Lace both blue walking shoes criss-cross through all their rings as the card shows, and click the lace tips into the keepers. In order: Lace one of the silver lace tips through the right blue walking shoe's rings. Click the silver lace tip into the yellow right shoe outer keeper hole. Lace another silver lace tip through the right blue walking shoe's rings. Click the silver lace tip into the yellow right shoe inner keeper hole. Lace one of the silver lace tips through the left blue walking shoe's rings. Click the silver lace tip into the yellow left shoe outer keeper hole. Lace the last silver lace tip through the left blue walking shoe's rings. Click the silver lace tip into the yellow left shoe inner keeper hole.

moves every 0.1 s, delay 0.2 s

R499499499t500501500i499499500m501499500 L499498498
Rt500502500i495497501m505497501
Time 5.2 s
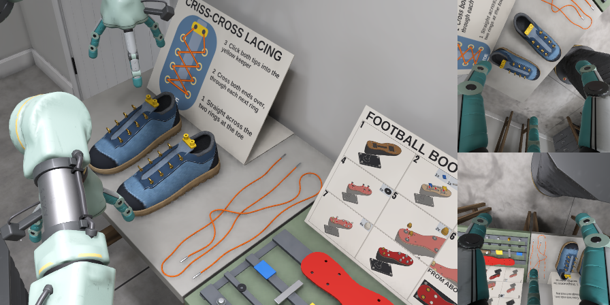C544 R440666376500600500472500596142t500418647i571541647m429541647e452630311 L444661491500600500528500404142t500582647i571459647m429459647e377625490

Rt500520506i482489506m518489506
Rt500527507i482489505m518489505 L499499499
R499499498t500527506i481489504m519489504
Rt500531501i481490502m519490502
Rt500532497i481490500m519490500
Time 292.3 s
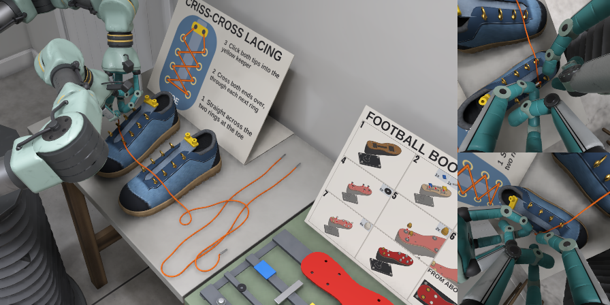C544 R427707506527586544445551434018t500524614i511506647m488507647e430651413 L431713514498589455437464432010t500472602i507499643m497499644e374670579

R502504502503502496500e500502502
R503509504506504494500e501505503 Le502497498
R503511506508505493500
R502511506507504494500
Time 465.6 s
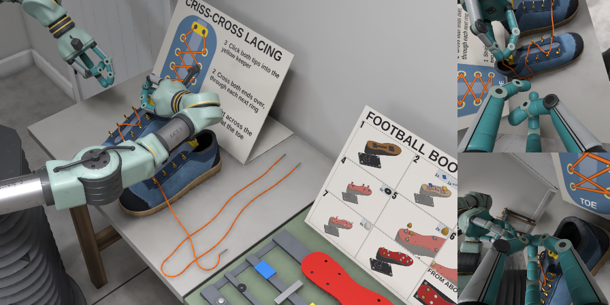C544 R445710526439533572521594474000t500491647i505500644m494501643e432688433 L417708532554578469447503415022t500472603i512493646m488493646e336675597

R501506498
R501507498
R501507497 Lt500500501
R501506497t500505498i496503499m505501499 Lt500500502
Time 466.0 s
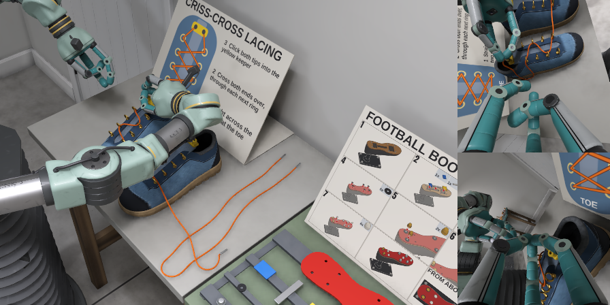C544 R445711526439533572521594475000t500489648i505499644m494500643e432688433 L417708532554578469447504415022t500472601i512493646m488493646e336675597

R501506497i494506498m508502499
R501507497i491508497m511504498
Ri488508495m514505496
Ri486507494m515506495 Lt500500498
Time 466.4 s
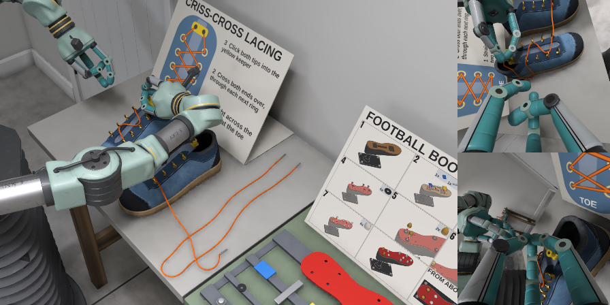C544 R445712526439533572521594475000t500488648i506500644m495499644e431689433 L417708532554578469447503415022t500472603i512493646m488493646e336675597

Ri483505492m515506493
hold
hold
hold
Lt500500501
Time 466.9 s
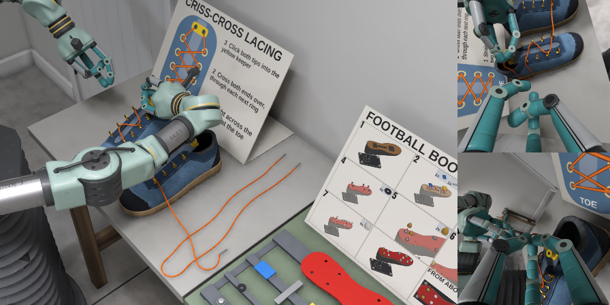C544 R445712526439533572521594475000t500487649i506502644m496500644e431689433 L417708532554578469447503415022t500472601i512493646m488493646e336675597

Lt500500502
hold
R502506496
hold
R503506495 Lt500500498
hold
R504506494
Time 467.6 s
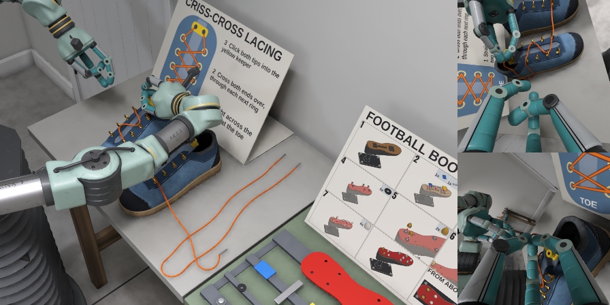C544 R445712526439533572521595475000t500487649i506502644m496500644e431689433 L417708532554578469447503415022t500472603i512493646m488493646e336675597

hold
Lt500500501
hold
Lt500500502
Lt500500501
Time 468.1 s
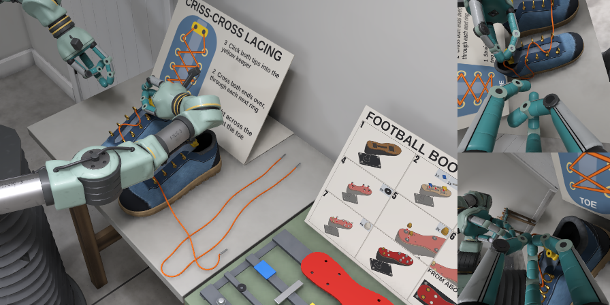C544 R445712526439532572521595475000t500487649i506502644m496500644e431689434 L417708532554578469447503415022t500471601i512493646m488493646e336675597

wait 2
Lt500500498
Lt500501498
R502505496
R501504496
R500502497 Lt500500501
R500500497
R500498497 Lt500499502
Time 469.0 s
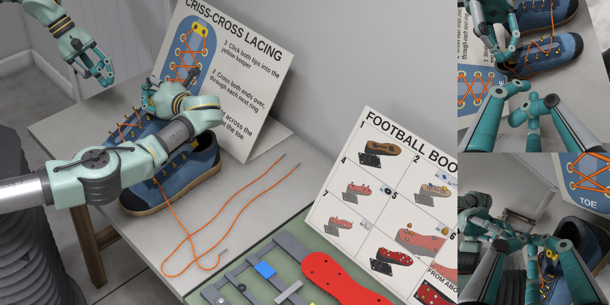C544 R445712526439533572521595475000t500487649i506502644m496500644e431689434 L417708532554578469447503415021t500472600i512493646m488493646e336675597

R500495497
R500493497
R500491497
R500490497i494492495m504496496 Lt500501498
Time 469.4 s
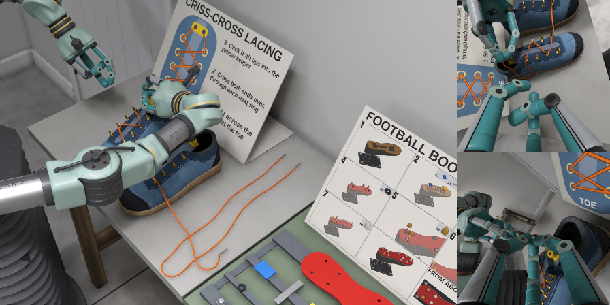C544 R445711526439533572521594474000t500489648i506504645m495503645e432688433 L417708532554578469447503415022t500472602i512493646m488493646e336675597

R499491497i491487492m506492494
R498493497i489484490m506490493
Ri488486489m509491492
Ri487488488m512493490
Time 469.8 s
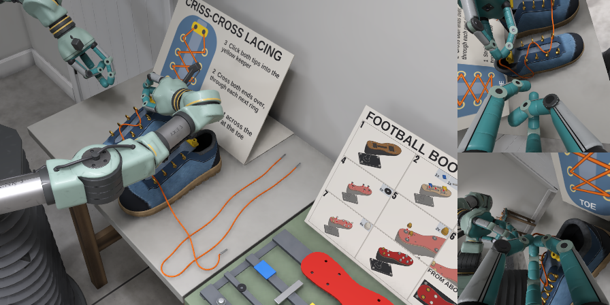C544 R446709526440534572522594474000t500491647i505503644m495502644e432687433 L418708532554578469447503415021t500472601i512493646m488493646e336675597

Ri486491489m515496490 Lt500499501
Lt500499502
Ri496504499m505504499
Ri494506498m508506498
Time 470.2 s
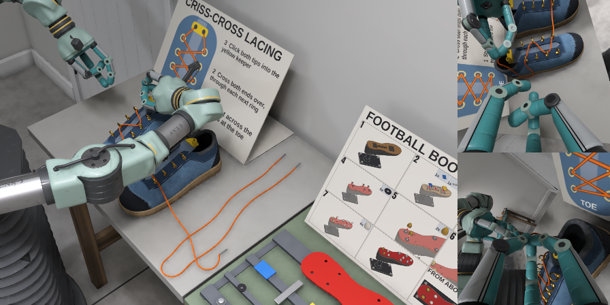C544 R446708526440534572522594474000t500488648i505499643m494499643e432686432 L417708532554578469447503415021t500472601i512493646m488493646e336675597

Ri492506497m511507498
Ri489503495m513503495 Lt500501498
Ri487498493m515499493
Ri484492489m516493489
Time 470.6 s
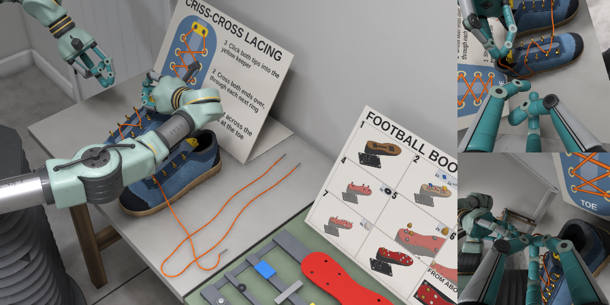C544 R446708526440534572522594474000t500491647i505504645m495504645e432686432 L417708532554578469447503415022t500471603i512493646m488493646e336675597

R498496499498501501500 L499498500498498500500
R497492499497503503500e500493500 L499497501496496501500e498502500
R497487501493507508500i495495497m503495497 L499495503492490502500t500499501
R496483501489512512500i492492495m504493495 L499493505488485502500t500499502
